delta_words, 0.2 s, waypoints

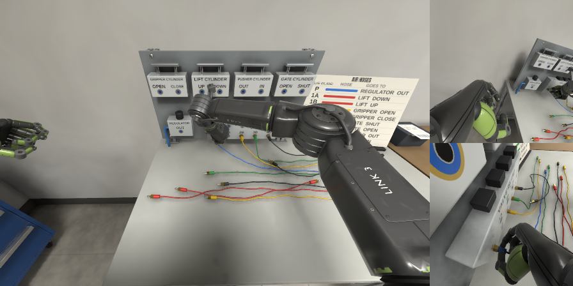R -8 393 516, -35 78 52, 92 40 2, 0, tips 16 37 106, 18 58 109, 7 45 63, -10 42 56, -22 42 51. L -435 253 292, 77 62 15, 19 1 -98, 15, tips 17 -25 107, 17 -68 108, 6 -44 74, -10 -40 66, -21 -39 60. Base. Camera 1341, 0 65 76, 100 0 0

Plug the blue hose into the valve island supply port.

R right 1 up 1 near 1 tipaway 0t502512493i503487492m500500500r500500501l501499501 L open 1t500500500i499500500m500500500l500500500 B500500500
